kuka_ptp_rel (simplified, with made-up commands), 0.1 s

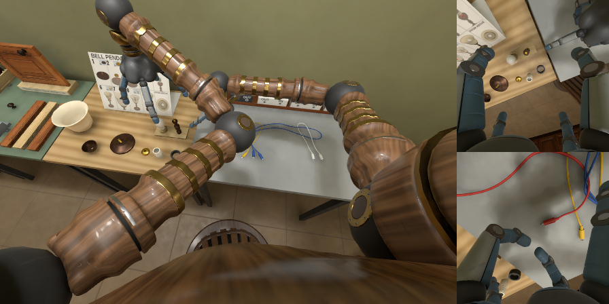R joints 35 68 -98 102 67 -87 -98, 631 -71 55, 0 1 -100, -97 23 0, 18, tips 0 -19 163, 146 0 158, 0 19 163, -144 0 160. L joints -54 69 69 108 -74 -116 44, 657 166 287, 0 0 -100, 0 -100 0, 195, tips 0 110 179, 110 0 179, 0 -110 179, -110 0 179. Torso joints 423. Base. Camera 102 -14 799, 47 -8 -88, -18 -98 0

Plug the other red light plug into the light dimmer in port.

R: PTP_REL {A1 1.03, A2 -0.32, A3 -0.14, A4 0.66, A5 -0.38, A6 -0.21, A7 1.64}
R: GRIP(18.4)
